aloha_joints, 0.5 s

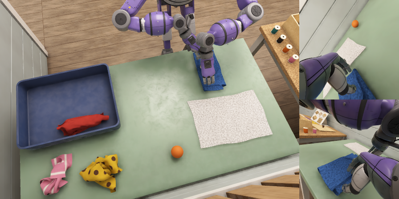R joints 76 57 -77 140 24 -59 72, 390 -49 69, 2 30 -95, 92 36 13, 40, tips 15 19 124, 21 74 125, 4 75 125, -13 75 122. L joints 98 6 -84 85 31 -89 62, 561 -63 68, 4 26 -97, -98 18 0, 40, tips 15 -19 124, 21 -74 125, 4 -74 125, -13 -75 121. Torso joints 405. Base. Camera 980 -497 1040, -36 10 -93, 25 97 1
[1.714, 0.107, -1.471, 1.492, 0.533, -1.556, 1.085, 0.42, 0.015, -0.019, 0.124, 0.021, -0.074, 0.125, 0.004, -0.074, 0.125, -0.013, -0.075, 0.121, 1.331, 0.987, -1.336, 2.439, 0.428, -1.026, 1.258, 0.42, 0.015, 0.019, 0.124, 0.021, 0.074, 0.125, 0.004, 0.075, 0.125, -0.013, 0.075, 0.122, 0.405, 0.000, 0.000, 0.000]

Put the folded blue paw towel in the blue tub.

[1.684, 0.306, -1.392, 1.594, 0.702, -1.247, 0.789, 0.42, 0.015, -0.019, 0.124, 0.021, -0.074, 0.125, 0.004, -0.074, 0.125, -0.013, -0.076, 0.121, 1.401, 0.809, -1.360, 2.443, 0.444, -1.380, 1.274, 0.42, 0.015, 0.019, 0.124, 0.021, 0.074, 0.125, 0.004, 0.075, 0.125, -0.013, 0.076, 0.122, 0.405, 0.000, 0.000, 0.000]
